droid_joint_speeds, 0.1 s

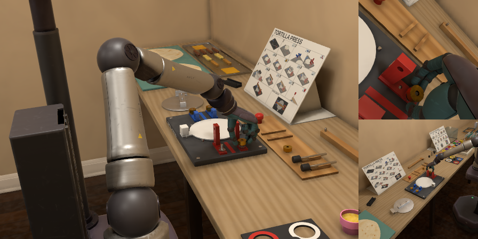R joints -82 37 -45 91 5 32 38, 466 401 48, -2 -1 -100, 99 15 -2, 30, tips 15 25 124, 24 69 125, 6 69 125, -10 41 57, -22 41 53. Torso joints 582. Base. Camera -12 -822 682, 20 90 -39, 97 -25 -7

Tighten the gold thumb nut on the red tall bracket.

[1.20, -0.32, 1.31, 0.09, 0.29, -0.29, -1.68, 0.70, 0.001, 0.015, 0.000, 0.000, -0.012, 0.000, 0.005, -0.014, 0.000, 0.000, -0.005, 0.022, 0.000, -0.002, 0.026, 0.000, 0.000, 0.000, 0.00]
